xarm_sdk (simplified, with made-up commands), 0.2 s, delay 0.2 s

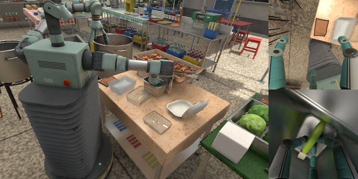R 352 -561 724, 17 -9 -98, -73 66 -19, 22, tips 0 -24 147, 15 10 145, -13 9 145. L 447 -74 1066, 0 0 -100, 0 -100 0, 142, tips 0 82 147, 71 -41 147, -71 -41 147. Camera -740 -488 1449, 82 7 -56, 12 -99 5
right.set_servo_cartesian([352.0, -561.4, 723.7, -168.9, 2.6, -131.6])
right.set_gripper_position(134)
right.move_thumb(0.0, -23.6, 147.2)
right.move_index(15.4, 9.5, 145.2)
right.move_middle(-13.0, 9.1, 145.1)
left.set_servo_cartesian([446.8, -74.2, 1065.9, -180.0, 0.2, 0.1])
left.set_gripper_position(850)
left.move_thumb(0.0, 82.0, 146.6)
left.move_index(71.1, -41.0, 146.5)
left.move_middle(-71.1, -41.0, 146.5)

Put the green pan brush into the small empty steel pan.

right.set_servo_cartesian([352.2, -561.4, 723.4, -168.7, 2.6, -131.6])
right.set_gripper_position(184)
right.move_thumb(0.0, -29.0, 147.4)
right.move_index(19.3, 11.4, 145.1)
right.move_middle(-18.1, 11.0, 145.2)
left.set_servo_cartesian([446.7, -74.5, 1066.0, -180.0, 0.1, 0.1])
